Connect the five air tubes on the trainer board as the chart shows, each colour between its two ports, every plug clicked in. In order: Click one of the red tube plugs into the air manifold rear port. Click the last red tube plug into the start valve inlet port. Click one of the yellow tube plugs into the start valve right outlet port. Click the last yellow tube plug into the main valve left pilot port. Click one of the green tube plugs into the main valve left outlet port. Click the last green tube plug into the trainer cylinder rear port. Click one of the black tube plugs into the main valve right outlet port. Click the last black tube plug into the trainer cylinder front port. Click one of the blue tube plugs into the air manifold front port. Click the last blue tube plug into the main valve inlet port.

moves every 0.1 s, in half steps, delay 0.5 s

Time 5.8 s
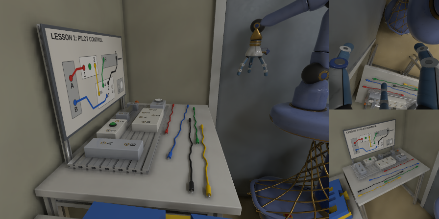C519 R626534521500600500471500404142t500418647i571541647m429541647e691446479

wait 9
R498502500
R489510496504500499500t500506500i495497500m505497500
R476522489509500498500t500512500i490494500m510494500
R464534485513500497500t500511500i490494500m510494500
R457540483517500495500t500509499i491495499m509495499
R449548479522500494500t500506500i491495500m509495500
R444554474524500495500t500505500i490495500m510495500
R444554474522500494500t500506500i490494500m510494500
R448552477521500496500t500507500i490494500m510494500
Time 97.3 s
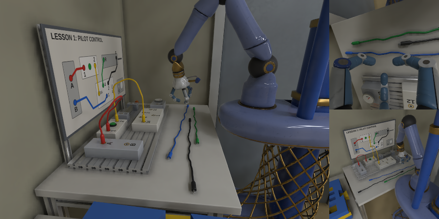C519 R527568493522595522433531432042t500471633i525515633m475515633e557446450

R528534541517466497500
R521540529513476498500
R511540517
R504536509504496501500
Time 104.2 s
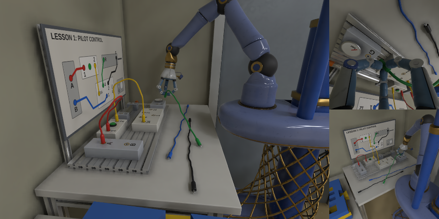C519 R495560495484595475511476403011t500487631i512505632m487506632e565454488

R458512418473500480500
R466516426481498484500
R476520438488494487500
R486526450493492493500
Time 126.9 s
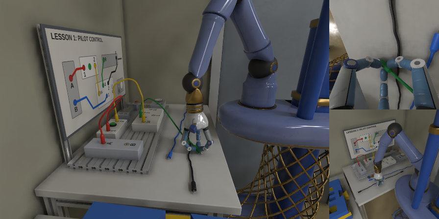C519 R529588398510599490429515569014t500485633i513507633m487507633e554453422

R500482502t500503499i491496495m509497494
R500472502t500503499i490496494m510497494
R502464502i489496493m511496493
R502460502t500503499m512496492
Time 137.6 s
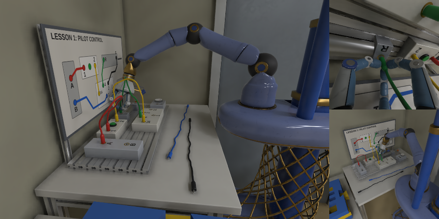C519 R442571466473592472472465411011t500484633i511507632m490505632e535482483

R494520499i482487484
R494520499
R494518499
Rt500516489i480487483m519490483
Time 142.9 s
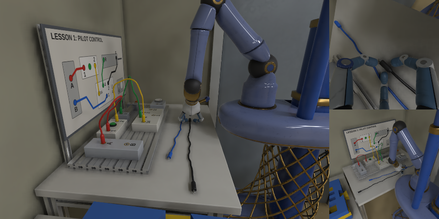C519 R533589475508583555489556418032t500475632i520512632m479512632e544457442

Rt500494505i507506506m493507506
Rt500490507i508508506m492509506
Rt500489507i509509506m491510506
Rt500497501i508509504m491509505
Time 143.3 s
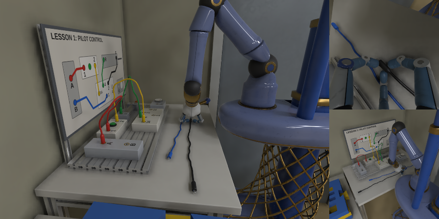C519 R533591474509583555487556418015t500483628i514506628m486505628e543458441

R500508500t500501499m493509504
R500512500i506508504
Rm494509504
Ri506509504
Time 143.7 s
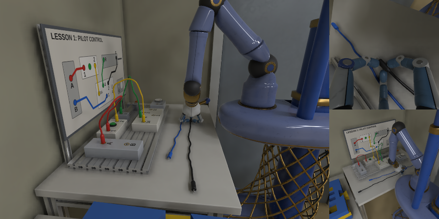C519 R533590475509583555487556418024t500478633i517508631m483508631e543458441

hold
Ri506510505m494510505
Rt500501500i504508504m496508504
Rt500505500i497501502m503502502
Rt500505500i497500501m503500501
Rt500505500i496500501m504500501
R499510504t500499500i495501500m505501500
Ri495501500m505501500
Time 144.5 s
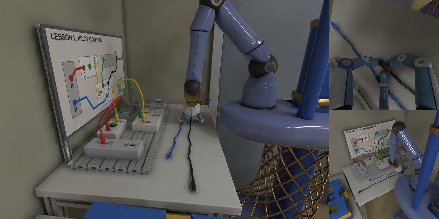C519 R533590475508583555487555418027t500478632i519509632m481509632e543458442

Ri495500501m505501501
Ri495501501m505501501
Ri495501501m505501501
Ri495500501m501503501
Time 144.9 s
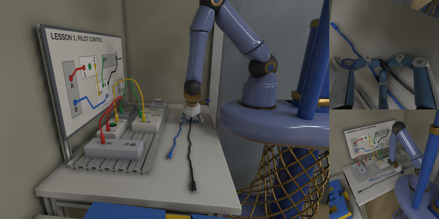C519 R533590474508583555487555418021t500481632i517506632m483506632e543458441

Rt500502500i497501499m504502499
Rt500504498i495501497m506501497
hold
R499502504m505501498
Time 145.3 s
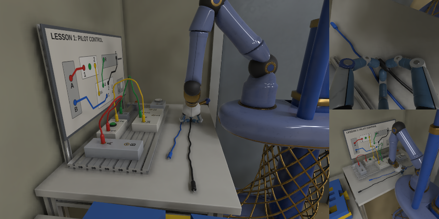C519 R533590474508583555487555418016t500480632i513504632m486504632e543458441

R500492502t500502500
R500478502i495499497m505500498
R500464502t500501500i494499497m506499497
R500458502t500502499i493498496m507499496
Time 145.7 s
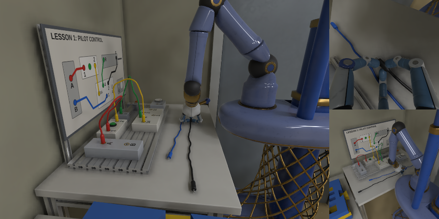C519 R533590474508583555487555418014t500481631i512504632m487504632e543458441

R502460500m507498496
R502472500500502500500t500502499i492498495m508498495
R500488500t500502499i491497494m509497495
Rt500502499i490497493m510497494
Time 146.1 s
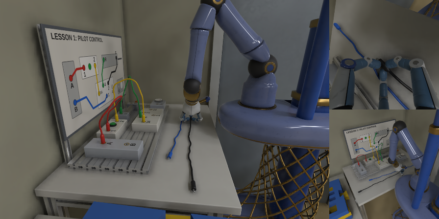C519 R533586475508583555487556418013t500483631i512505632m487505632e547455443

Rt500502499
Rt500502499i488496492m511496493
hold
Rt500501500m511497493
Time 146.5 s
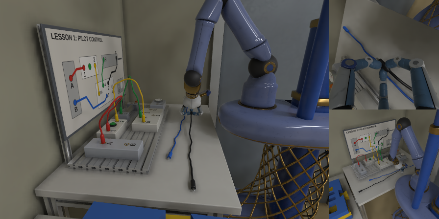C519 R533580475509583555487556418012t500485630i512505632m487505632e552450444

Ri488497492
hold
Rt500501501m512497493
hold
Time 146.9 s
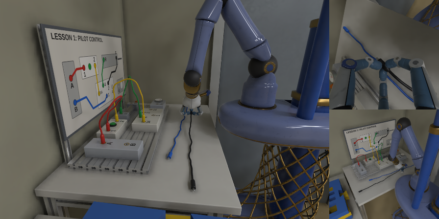C519 R533580475509583555487556418011t500486629i512504632m487504632e552450444

hold
Rm512498492
Ri487497491
hold
Rt500500501
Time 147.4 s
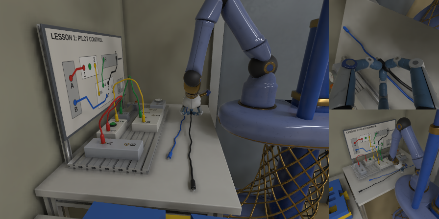C519 R533580475509583555487556418011t500486629i512504632m487504632e552450444

Ri487498491
R498498502498500502500
R491482504485498501500
R482468509471494504500
R475462513462494508500m513498492
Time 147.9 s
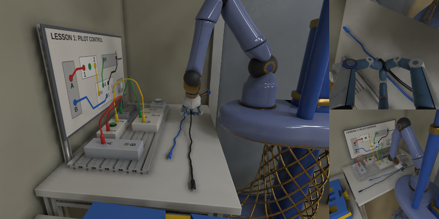C519 R533580475509583555487556418010t500487629i512504632m487504632e552450444

R467466512457494512500
R460470508454494515500
R455472509454496517500
R450474506454496517500m513498491
R444478503454496515500
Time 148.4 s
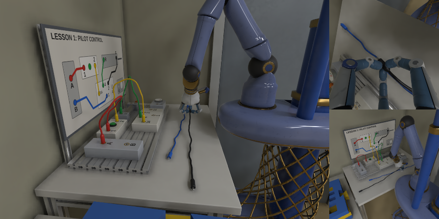C519 R530576475506590543488543411011t500487629i512505632m487505632e562444452

R439478500452498515500
R435478497451498512500t500499501
R426478493449498510500
R416480489448498506500
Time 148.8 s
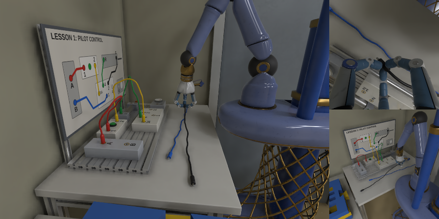C519 R522570476496599516488515402011t500486629i512505632m488505632e570441462

R407482487449498502500
R403484484451498498500t500500501
R406492483458496494500
R414500482465496491500
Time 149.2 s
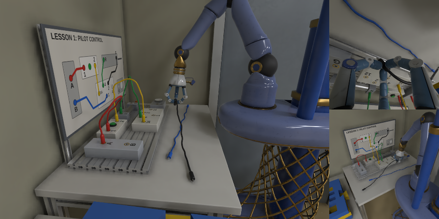C519 R508565475486597478491477403011t500486630i512505632m488505632e573448485

R427512485473496490500i486499491
R445520491479496492500
R464526497489498496500
R482528500496498499500
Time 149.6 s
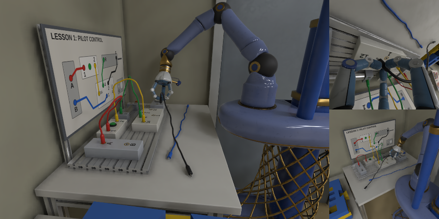C519 R490561472486585450492448415011t500486630i512504632m488505632e566461498

R494518501
hold
hold
hold
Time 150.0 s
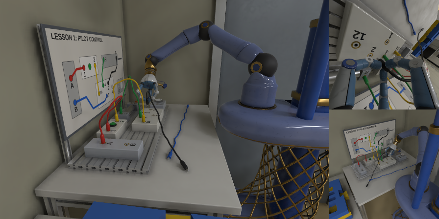C519 R474563469495573432491432427011t500486630i512505632m488505632e550482503

Rt500499501
Ri486499490
R500502500
R502510502501498496500
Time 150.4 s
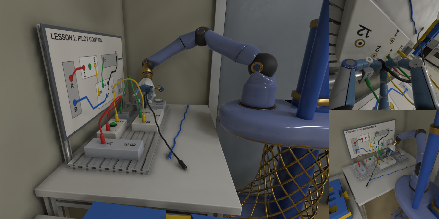C519 R472566469495573432491431428011t500486630i512505632m488505632e548485503

R501518504499496494500t500500501
R496516501
R493510494
R494506491
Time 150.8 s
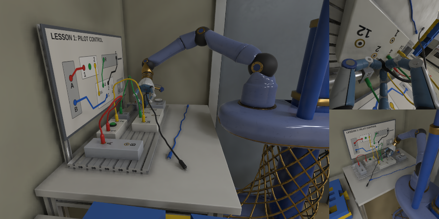C519 R473566469495573432491432428012t500485630i512505632m487505632e549485503

R495504493
R497504495
R498506498
hold
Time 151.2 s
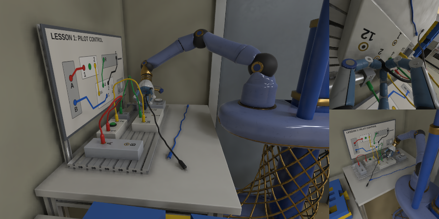C519 R472569469498573431490431428012t500485630i512505632m487505632e546488503

Rt500503498i489496493m511496493
hold
hold
Ri489496492m511495493
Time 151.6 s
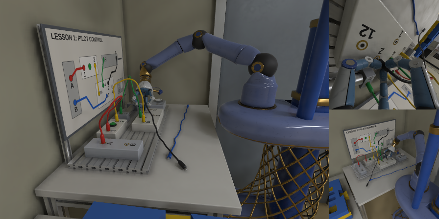C519 R471570468498573431491432428012t500485631i512505632m487506632e545489502

hold
R500502502504500501500
R502504502516502499500t500501500
R502506502527504499500
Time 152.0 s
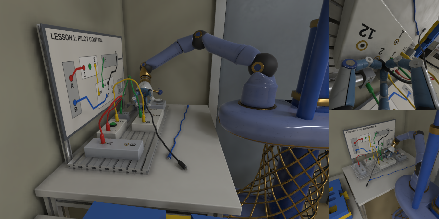C519 R471570468498573431491432428011t500486629i512505632m487506632e545489502

R502506502533504501500m511496492
R501506504535504499500t500501499i489496493m511496493
R501506504537504499500
R501506504533504501500
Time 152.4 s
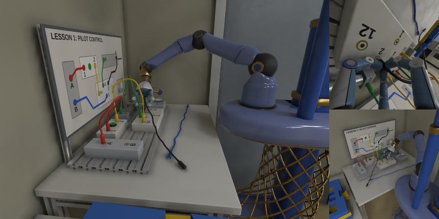C519 R471571468498574433491433426010t500487629i512505632m487505632e545487501

R501504504520504500500
R501504504
hold
hold
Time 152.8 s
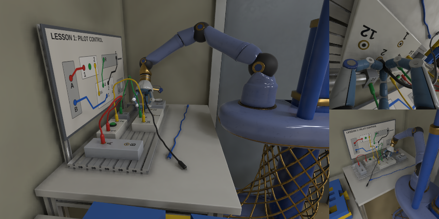C519 R471571468496588452488452413010t500488629i512504632m487505631e545476493

hold
hold
hold
hold
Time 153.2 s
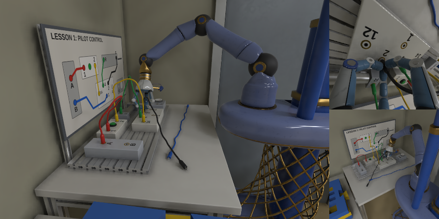C519 R471572469495593463486462408009t500488628i513504632m488505631e545473489

hold
hold
hold
hold
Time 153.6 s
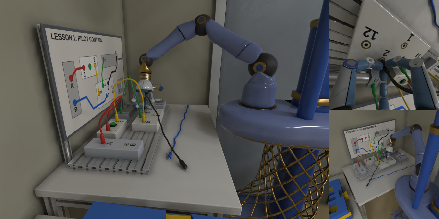C519 R471572469495593463486463408009t500488628i513504632m488505631e545473489

Rt500499501i491498494m508497495
Rt500496503i497501498m503500498
Rt500494504i502504500m498503501
Rt500494503i503505501m497504501
Ri503505502m496504502
Ri503503501
Ri501501501m499501501
hold
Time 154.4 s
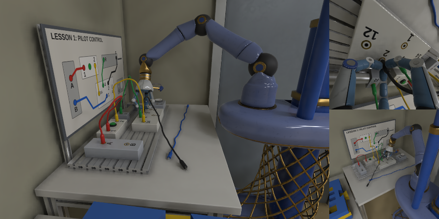C519 R471572469495593463486463408012t500486630i513505631m487506631e545473489

R500498498500498500500i499499500
R500494492
R498492489502498500500
R498492489504498503500
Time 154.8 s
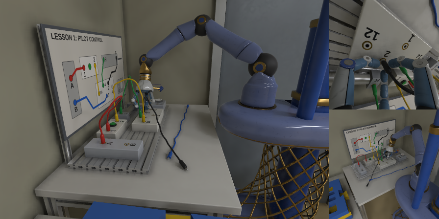C519 R471572469495593463486463408022t500481632i517510633m483510633e545473489

R499494494
hold
hold
Ri499499500m502499500
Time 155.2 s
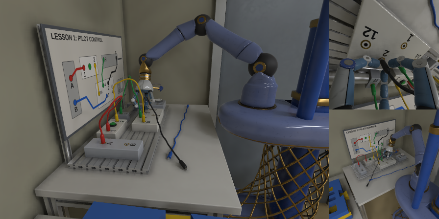C519 R471571468496593464487463408021t500481632i516509633m484510633e545472488

R500500498t500505501i495497500m505497500
hold
Rt500502500i495497499m505497499
Rt500498499i499500499m505497499
Rt500505496i493496495m506496495
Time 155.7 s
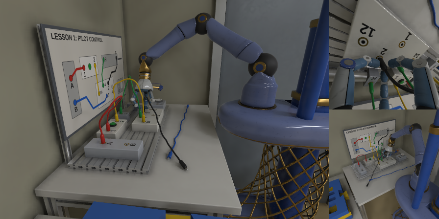C519 R471571467495593465488464407021t500481632i516509633m484510633e545471488

Rt500512493i486492489m513493489
Rt500513492i484491487m514492487
Rt500514491i484491486m515492487
R498500498507498497500t500515490i482490485m517491486
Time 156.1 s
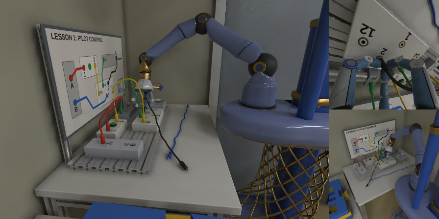C519 R471571467495593465488464407014t500484633i512507634m488507634e545471488

R497502495519498498500t500517488i481489483m518490484
R497506493519500498500
R499510496i482489485
R498516498m518490485
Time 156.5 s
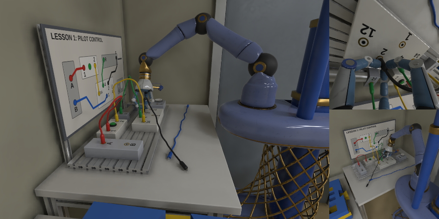C519 R471571468495593465488464407011t500484632i511506632m490506632e545471488

R499520496
R499518496
R499514496
R499514496t500516489i481490484m519490484
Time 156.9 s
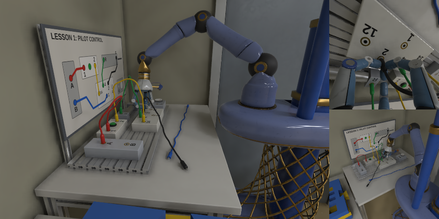C519 R471571468496597475488475404010t500484632i510506631m490505631e543469483

hold
hold
R500504498
R500496500
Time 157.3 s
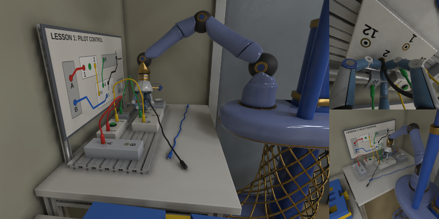C519 R471573468497597475488475404010t500485632i510505630m490505630e543470483

R500494500
hold
hold
Rt500509494i490494493m510494493
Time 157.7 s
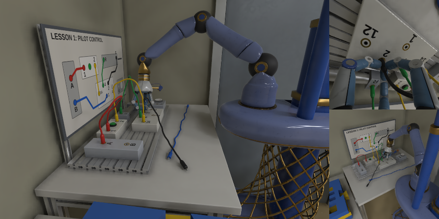C519 R471573468496597475488475404010t500485632i510506630m490505630e543470483

R500498500t500500499i499500500m501500500
R500500500t500499500i500501500m500501500
Rt500498500i501501500m499501500
R500500502t500498500i501501499m499501499
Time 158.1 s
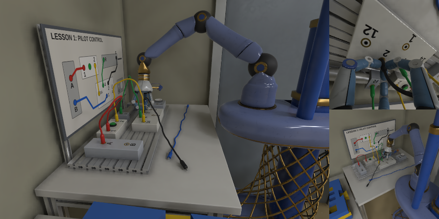C519 R471572468497597475488475404009t500485633i510505631m490505631e543470483

R501498506t500497499i502501499m498501499
R504494521t500493500i508505500m491506500
R507488538t500489501i514508501m485509501
R506482548502506500500t500492501i513508501m487508501
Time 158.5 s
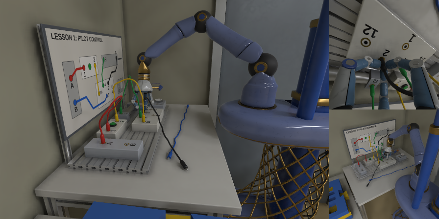C519 R471572468497597475488474404012t500483633i512506632m489506632e543470483

R508482551504512499500t500496500i506504501m494504501
R511484537507524497500
R516486520511536498500
R526488501513544497500
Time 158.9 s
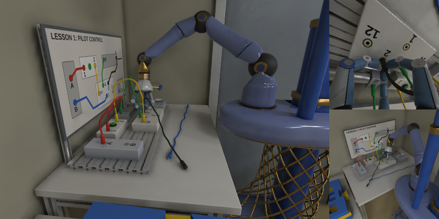C519 R471572470497597475488474404020t500480632i515508631m486508631e543470484

R537488487516550493500
R549488469516556491500
R559488451517558489500
R564490436515560487500
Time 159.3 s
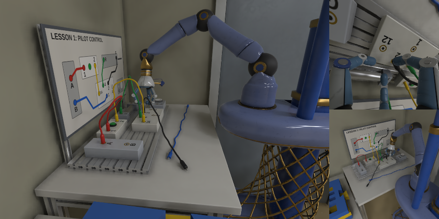C519 R473568480494598479475478406042t500472633i525515632m475515632e548465484

R566492426511560484500
R567494414509558484500
R564494405510558482500
R562496396508558479500
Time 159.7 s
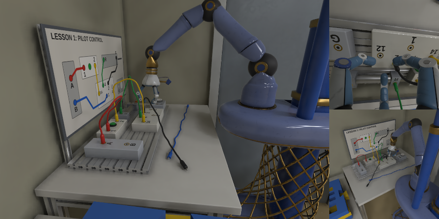C519 R482566476493599492440490421042t500472633i525515632m475515632e552454471

R559498392504560480500
R553500388502560480500
R546500385500558480500
R538504383498558479500
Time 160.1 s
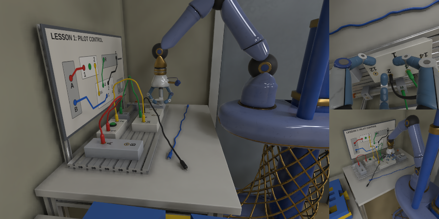C519 R497564460503600502411503454042t500472633i525515632m475515632e557447455

R532504382496558481500
R524506380492558480500
R518510381489560482500
R507514385489560483500
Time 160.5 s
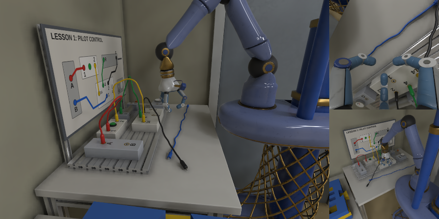C519 R508564440515599502402515492042t500472633i525515632m475515632e558446446

R500516390487558485500
R492520398484558487500
R487526412484556489500
R484530427484550491500
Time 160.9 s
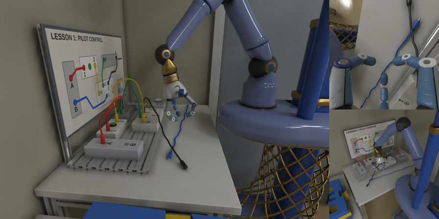C519 R516565411529595488413531538042t500472633i525515632m475515632e554450437

R483532441485542493500
R484538456489532496500
R486542469492522498500
R489542482494512501500
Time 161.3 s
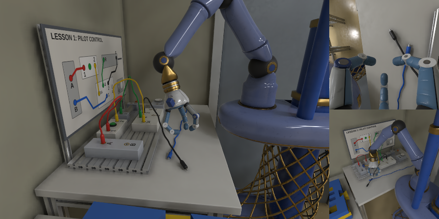C519 R516568391530591471436542565042t500472633i525515632m475515632e550453433

R493538493
R496524497
hold
hold
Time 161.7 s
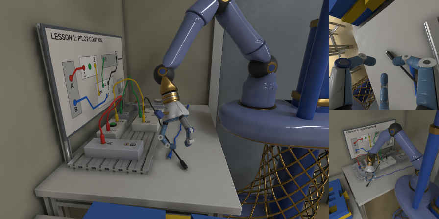C519 R513575377524586455461551577042t500472633i525515632m475515632e544459432

hold
hold
R508508500498498500500t500504500i498499500m502499500
R516516501496498497500t500505500i496498500m504497500
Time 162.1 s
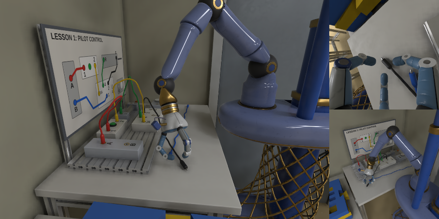C519 R511583375522585452466553578042t500472633i525515632m475515632e539464431

R514524503496500497500i496498500
R508526502t500499500i499500500m500499500
R504524501498500500500t500503498i494497497m506497497
R502518500t500501500i498499500m502499500
R500510500t500503498i495497498m505497498
